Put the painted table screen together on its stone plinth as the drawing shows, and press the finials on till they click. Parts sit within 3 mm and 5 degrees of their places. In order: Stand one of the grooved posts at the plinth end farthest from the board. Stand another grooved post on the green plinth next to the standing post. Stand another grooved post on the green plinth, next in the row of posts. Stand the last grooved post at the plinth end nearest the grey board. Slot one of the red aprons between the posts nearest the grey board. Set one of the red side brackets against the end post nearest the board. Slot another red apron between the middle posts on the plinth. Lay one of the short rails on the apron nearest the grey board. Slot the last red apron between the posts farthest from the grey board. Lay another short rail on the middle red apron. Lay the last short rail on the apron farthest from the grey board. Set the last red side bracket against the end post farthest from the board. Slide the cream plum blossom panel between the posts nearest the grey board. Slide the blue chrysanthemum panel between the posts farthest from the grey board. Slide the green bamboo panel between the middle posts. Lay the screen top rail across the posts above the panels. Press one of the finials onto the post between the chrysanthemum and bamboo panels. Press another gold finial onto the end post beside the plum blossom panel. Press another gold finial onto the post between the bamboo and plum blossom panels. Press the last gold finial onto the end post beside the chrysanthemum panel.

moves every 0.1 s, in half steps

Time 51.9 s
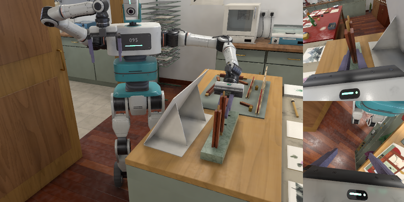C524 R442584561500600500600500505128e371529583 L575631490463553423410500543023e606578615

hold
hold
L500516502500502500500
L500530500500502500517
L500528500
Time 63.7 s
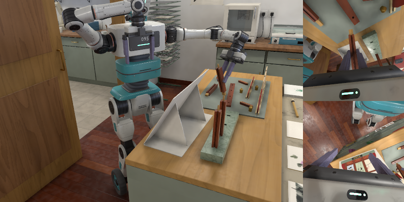C524 R485584557500600500587500549128e411529545 L595622572456581462566501425023e608573673

L475502389485480513500
L479502389485480513500
L483504390485478513500
L485504388483478512500
L487506388481478512500
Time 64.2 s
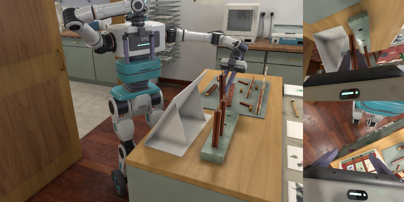C524 R485584557500600500587500549128e411529545 L589623541455569442579501439023e607578656

L491506389481478512500
L493506391481478510500
L494506399483478508500
L498506423485482507500
L501504450490488503500
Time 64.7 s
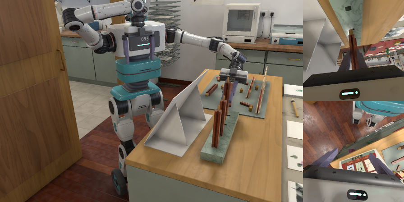C524 R484584557500600500587500549128e411529545 L586625516461555426589501454023e602585641

L503502472494494501500
L502500484496496502500
L501500492
L500500496
hold
